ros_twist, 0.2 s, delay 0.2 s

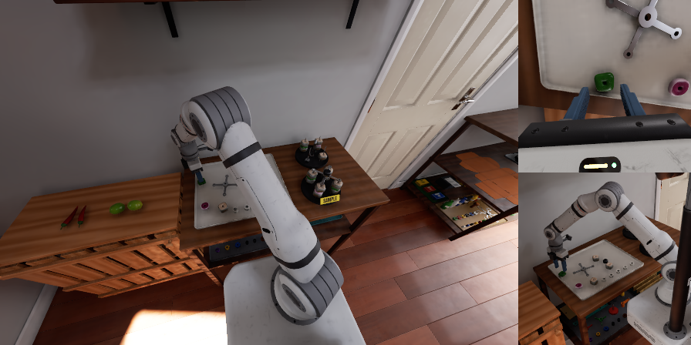R 578 293 916, 0 0 -100, -96 -27 0, 49. Base. Camera 1 133 1527, 65 -14 -74, -22 -98 0

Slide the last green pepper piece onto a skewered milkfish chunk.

twist: {linear: {x: 0.005, y: 0.001, z: -0.037}, angular: {x: 0.00, y: 0.00, z: -0.05}}
gripper: {position: 0.043}
cmd_vel: {linear: {x: 0.000, y: 0.000}, angular: {z: 0.00}}
